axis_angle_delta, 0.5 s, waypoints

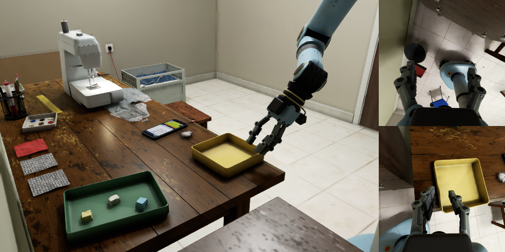R 275 -420 66, 44 -42 -79, -45 -87 21, 32. L 500 241 63, 0 0 -100, 0 -100 0, 104. Camera 989 -155 470, -75 -51 -42, -55 83 -2

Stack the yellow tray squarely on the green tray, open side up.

right position: 1.6 -0.6 -3.7; rotation: 0.85 -0.34 0.39 0.1
left position: 0.0 0.0 0.0
